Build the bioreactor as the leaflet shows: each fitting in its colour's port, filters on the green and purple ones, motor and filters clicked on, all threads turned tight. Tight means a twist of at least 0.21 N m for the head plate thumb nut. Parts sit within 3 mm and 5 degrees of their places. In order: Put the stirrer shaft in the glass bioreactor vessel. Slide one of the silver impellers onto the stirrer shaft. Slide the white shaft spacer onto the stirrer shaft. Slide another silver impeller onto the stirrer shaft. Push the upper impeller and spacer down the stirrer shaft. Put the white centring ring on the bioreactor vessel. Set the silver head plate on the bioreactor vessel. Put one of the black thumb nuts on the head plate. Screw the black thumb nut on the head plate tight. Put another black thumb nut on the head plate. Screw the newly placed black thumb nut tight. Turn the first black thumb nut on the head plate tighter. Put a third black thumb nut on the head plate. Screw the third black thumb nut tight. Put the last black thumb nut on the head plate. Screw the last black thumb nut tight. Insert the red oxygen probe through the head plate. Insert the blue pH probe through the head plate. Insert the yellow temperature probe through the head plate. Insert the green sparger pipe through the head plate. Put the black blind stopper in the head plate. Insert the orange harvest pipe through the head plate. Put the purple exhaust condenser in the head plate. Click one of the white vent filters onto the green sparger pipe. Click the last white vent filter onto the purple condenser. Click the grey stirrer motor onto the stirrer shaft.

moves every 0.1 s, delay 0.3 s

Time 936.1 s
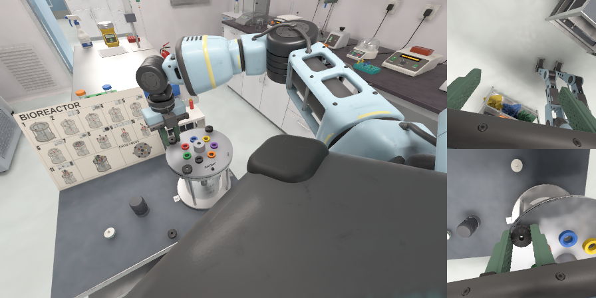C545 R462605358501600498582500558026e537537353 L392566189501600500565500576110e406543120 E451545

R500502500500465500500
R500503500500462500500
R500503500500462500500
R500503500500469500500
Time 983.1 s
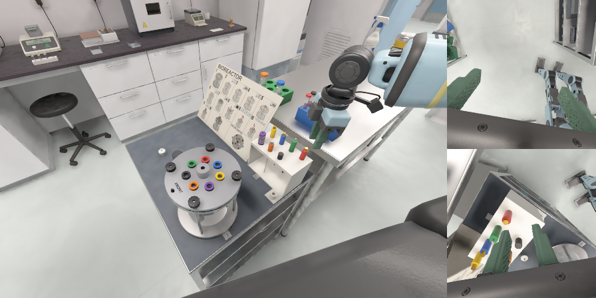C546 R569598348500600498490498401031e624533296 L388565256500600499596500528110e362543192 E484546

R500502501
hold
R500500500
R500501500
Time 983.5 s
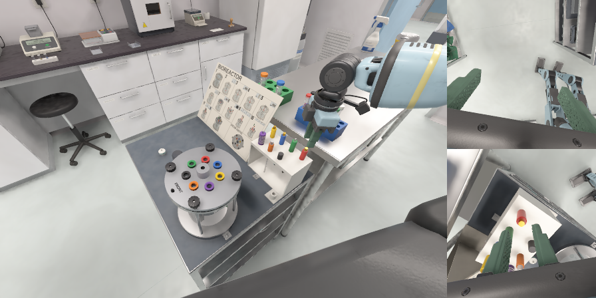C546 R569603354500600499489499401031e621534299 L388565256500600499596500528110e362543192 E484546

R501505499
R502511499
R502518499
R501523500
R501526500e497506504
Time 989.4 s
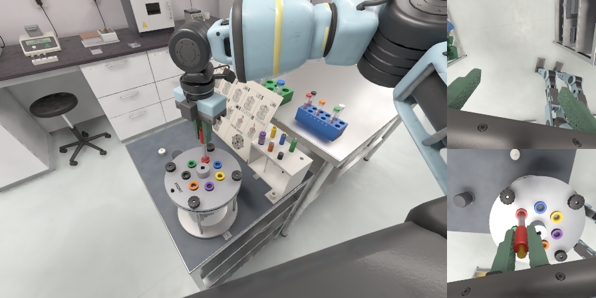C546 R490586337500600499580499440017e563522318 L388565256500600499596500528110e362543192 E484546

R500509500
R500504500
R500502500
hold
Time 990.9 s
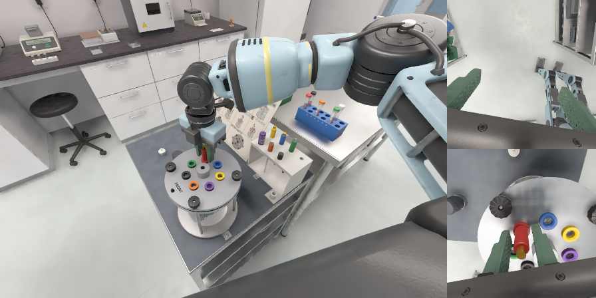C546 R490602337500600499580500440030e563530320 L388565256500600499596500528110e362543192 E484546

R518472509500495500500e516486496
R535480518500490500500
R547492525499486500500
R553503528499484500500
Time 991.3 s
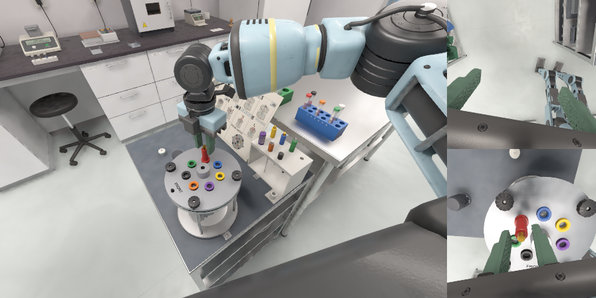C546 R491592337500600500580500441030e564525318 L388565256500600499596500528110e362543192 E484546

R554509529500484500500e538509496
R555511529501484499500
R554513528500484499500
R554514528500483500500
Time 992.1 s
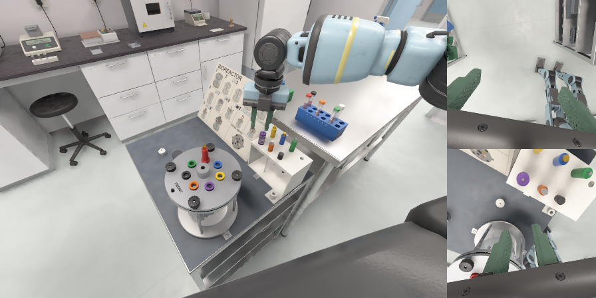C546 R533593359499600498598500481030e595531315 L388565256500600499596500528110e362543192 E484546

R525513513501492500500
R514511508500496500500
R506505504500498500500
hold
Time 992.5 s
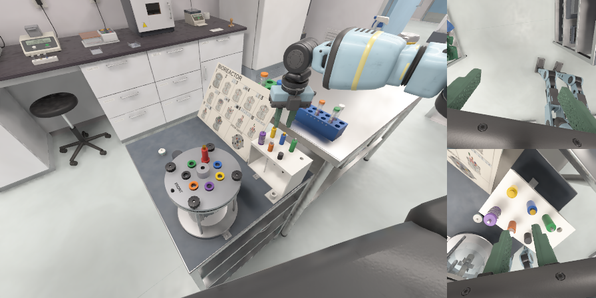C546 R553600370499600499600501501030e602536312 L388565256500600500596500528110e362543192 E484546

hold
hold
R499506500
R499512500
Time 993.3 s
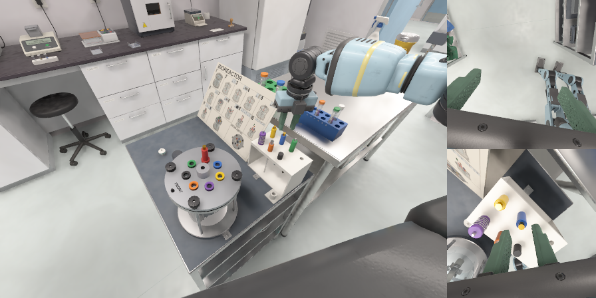C546 R557606372499600499600501506030e603539312 L388565256500600499596500528110e362543192 E484546

R500521500e497506502
R500514500
R500507500
R500504500
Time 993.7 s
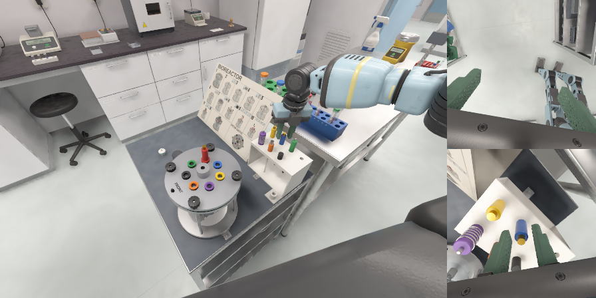C546 R557616372500600499600500506030e602544313 L388565256500600499596500528110e362543192 E484546

hold
hold
R500500500500500500477
hold
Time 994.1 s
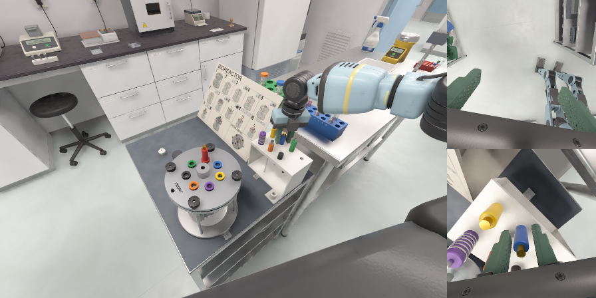C546 R557620372500600500600500506030e601545314 L388565256500600499596500528110e362543192 E484546

hold
hold
hold
hold
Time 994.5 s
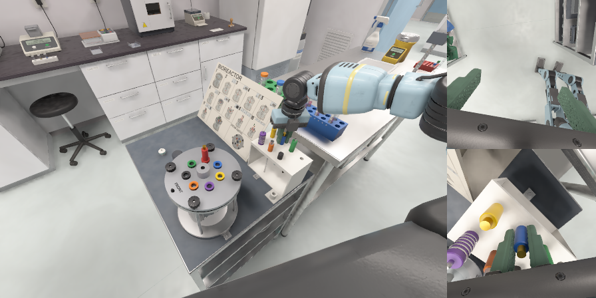C546 R557620372500600500600500506017e601545314 L388565256500600499596500528110e362543192 E484546

R500492500
R500484500
R500475500
R500469500
R499464500
R499462500e501482497
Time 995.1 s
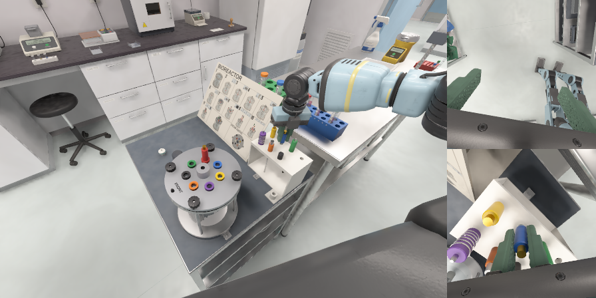C546 R557617372500600500600500506017e602544313 L388565256500600499596500528110e362543192 E484546

R500461500e500481497
R500460499e500483497
R497457497499498500500e498484498
R492455495499494500500e496483498
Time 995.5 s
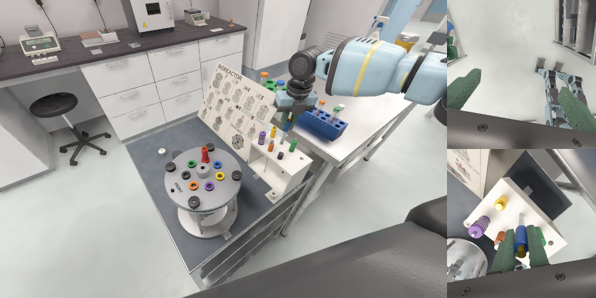C546 R557602372500600500600500506017e603538312 L388565256500600499596500528110e362543192 E484546

R478456486500484500500e492479499
R465460477500474500500
R457467471500468500500
R455476469500465500500
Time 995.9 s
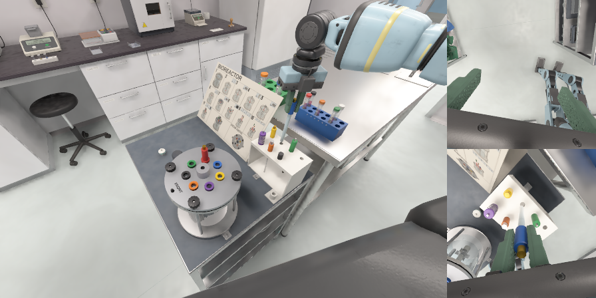C546 R555583370500600499599501510017e602530311 L388565256500600499596500528110e362543191 E484546

R455481469500465500500
R455484469499465500500e478490506
R455488469499465500500e475490505
R454490469500465500500e474491505
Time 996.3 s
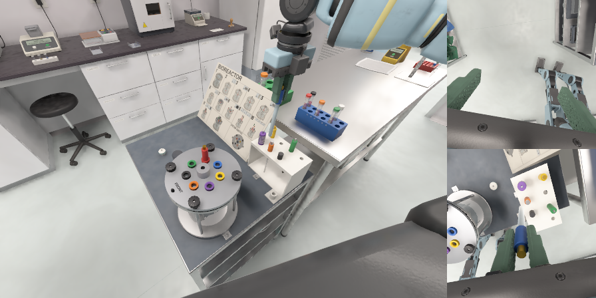C546 R535568357500600500581500559017e595522312 L388565256500600499596500528110e362543192 E484546

R455494470500466500500e473494505
R456497470500466500500e469496506
R462504473499470500500e473500505
R468507478499475500500
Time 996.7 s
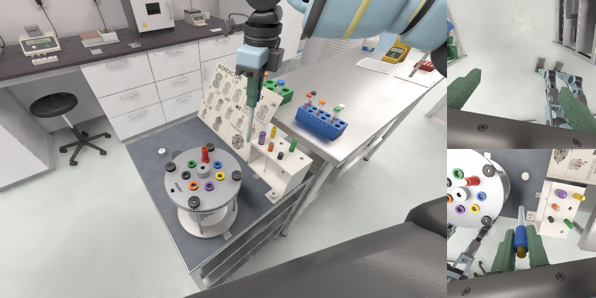C546 R516563344501600500540500592017e583518314 L388565256500600499596500528110e362543192 E484546

R480511486500484500500
R490511493500492501500
R496507497
hold
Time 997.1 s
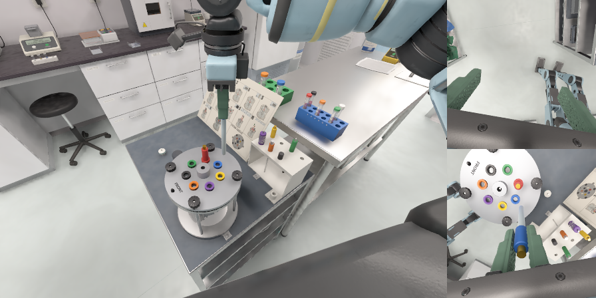C546 R502564334501600499502501600017e575518316 L388565256500600499596500528110e362543192 E484546

hold
hold
R501504501
R501508501
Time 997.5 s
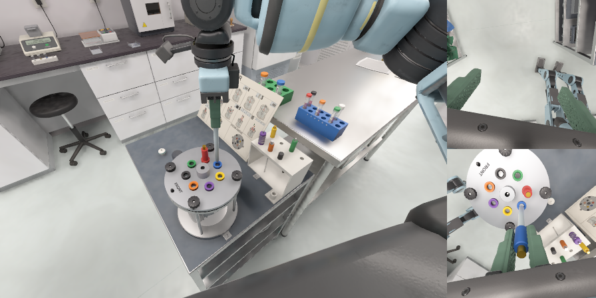C546 R499567332500600499494501600017e573520316 L388565256500600499596500528110e362543192 E484546

R500511500
R500513500
R500520500
R500528500
R500536500e500514504
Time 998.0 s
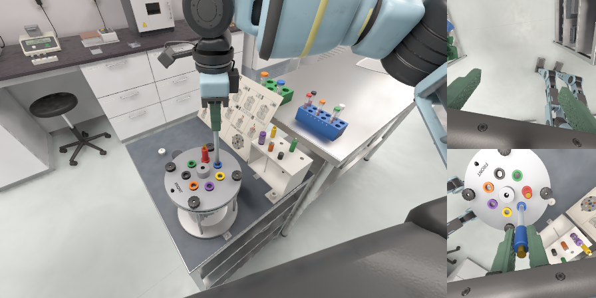C546 R499571332500600499495501600017e573522317 L388565256500600499596500528110e362543191 E484546

R500541500e500516504
R500542501e499517504
R500541500
R500531500
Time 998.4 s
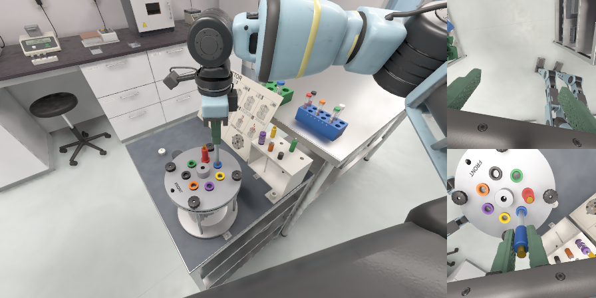C546 R499582332501600499495501600017e573527319 L388565256500600499596500528110e362543192 E484546

R500520500
R500510500
R500504500
R500501500
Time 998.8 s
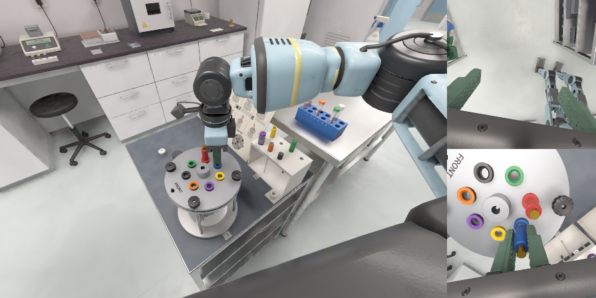C546 R499599332501600499495501600017e573535320 L388565256500600499596500528110e362543192 E484546

hold
hold
R500501500500500499513
hold
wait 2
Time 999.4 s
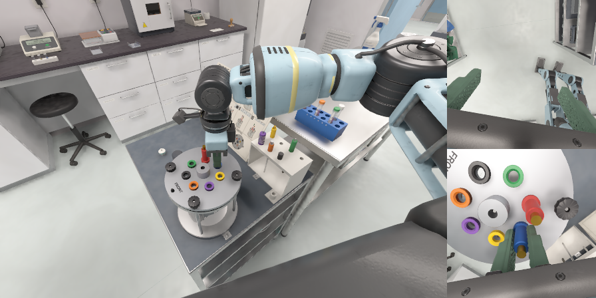C546 R499602332501600499495501600017e573536321 L388565256500600499596500528110e362543192 E484546

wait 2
R500493500
R500485500
R500476500
R503472502500499500500
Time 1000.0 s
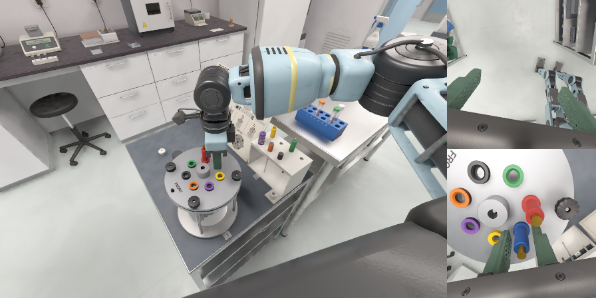C546 R499602332502600499495501600030e573536321 L388565256500600499596500528110e362543192 E484546

R513473513500494500500
R525478524500488500500e519493496
R535491533500483500500e527499495
R541502539500480500500e527506496
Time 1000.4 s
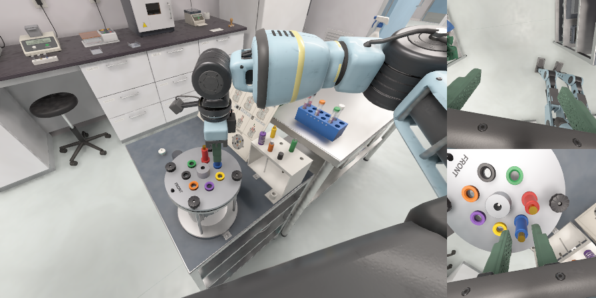C546 R499593332501600500494500600030e574532320 L388565256500600499596500528110e362543192 E484546

R543509541500479500500e526511496
R543512542500479500500e522512496
R542512541500479500500e516510497
R541515540500479500500
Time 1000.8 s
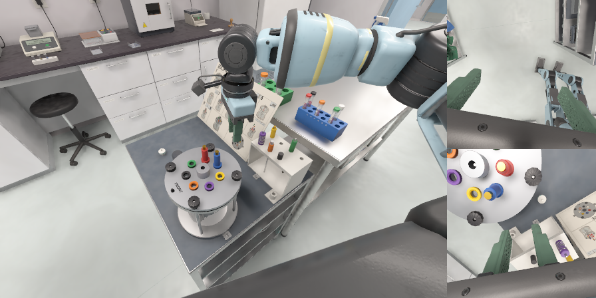C546 R515588348501600499467501594030e587533318 L388565256500600499596500528110e362543192 E484546

R541517540501479500500
R540517539501480500500
R536517534501482500500
R529515528500485500500
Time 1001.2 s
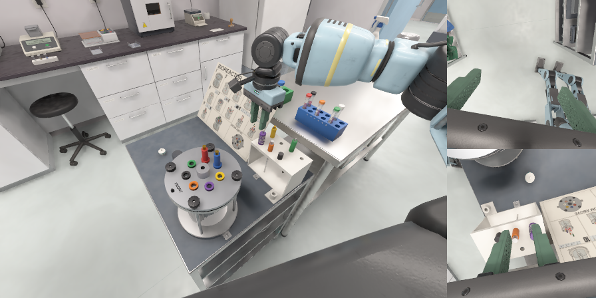C546 R531593364500600499443501582030e592537317 L388565256500600499596500528110e362543192 E484546

R519513519500490500500
R510510511501494500500
R504505505
hold
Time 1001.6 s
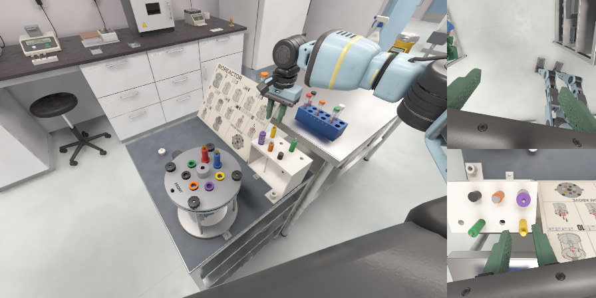C546 R547600379499600499423500564030e592543317 L388565256500600499596500528110e362543192 E484546

hold
R499506499e499499501
R499512499500500499500
R500518499
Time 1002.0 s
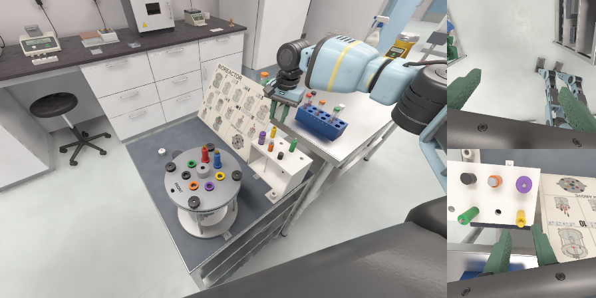C546 R550603382499600500420499560030e592545317 L388565256500600499596500528110e362543192 E484546

R500523500
R500527500
R499527500
R500521500
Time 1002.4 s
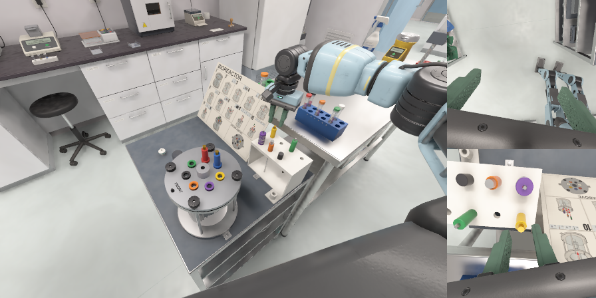C546 R550609381500600499420500560030e592547318 L388565256500600499596500528110e362543192 E484546

R501513500
R500507500
hold
R500501500
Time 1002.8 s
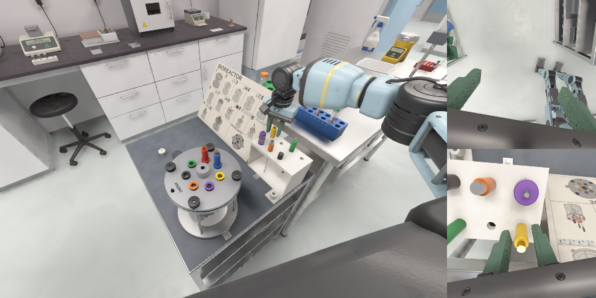C546 R550619381500600499420500560030e591551318 L388565256500600499596500528110e362543192 E484546

R500500500500500500477
hold
hold
hold
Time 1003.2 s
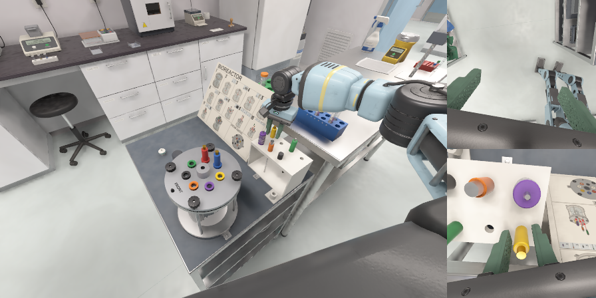C546 R550620381500600500420500560030e590552318 L388565256500600499596500528110e362543192 E484546

hold
hold
R500493500
R500484500e501489500
R500475500
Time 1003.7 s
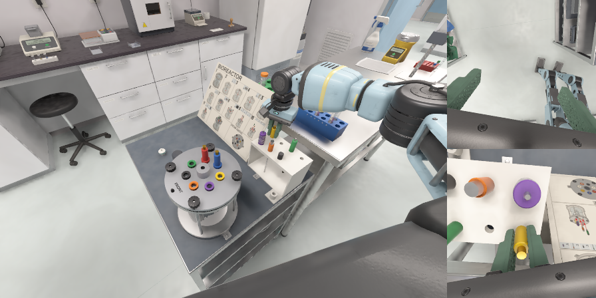C546 R550621381500600500420500560017e590552318 L388565256500600499596500528110e362543192 E484546

R501470500
R501466500
R500462500
R499461500
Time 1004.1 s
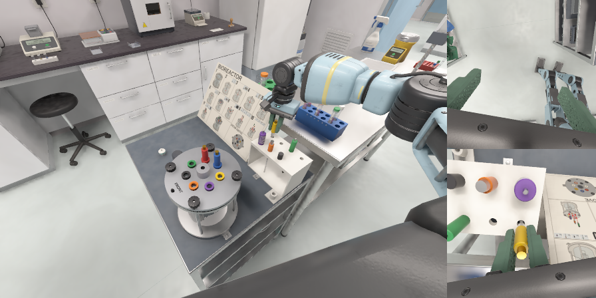C546 R550611381500600500420500560017e592547318 L388565256500600499596500528110e362543192 E484546

R499462499e498480499
R497459497500503500500
R493455493500507500500
R484456481500516500500
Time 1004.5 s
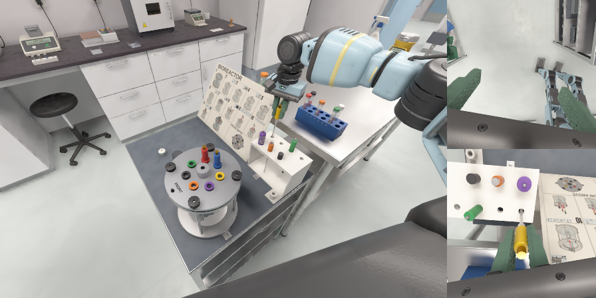C546 R550596381500600500420500560017e592542317 L388565256500600499596500528110e362543192 E484546

R474459470500525500500
R469465463499530500500e501480495
R467471460499533500500e499480495
R466476460499534500500e496482496
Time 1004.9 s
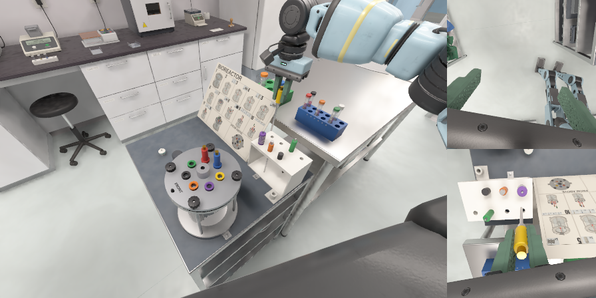C546 R545578375500600500432500573017e592533316 L388565256500600499596500528110e362543192 E484546

R465479459499535501500e493482497
R466484459499535500500e491484498
R466486460500534500500e488485498
R466490460500534500500e486485498
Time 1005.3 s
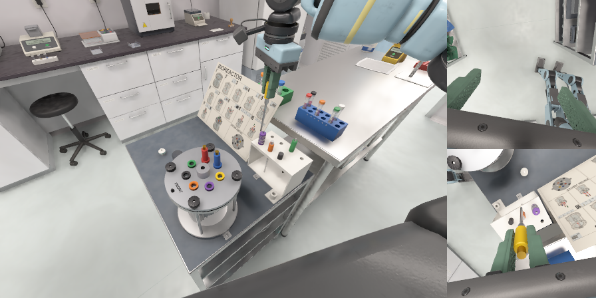C546 R530565358500600500474500597017e592525314 L388565256500600499596500528110e362543192 E484546

R465493460499535501500e485483497
R466498459499535501500
R467501460500534501500
R472513466499529500500
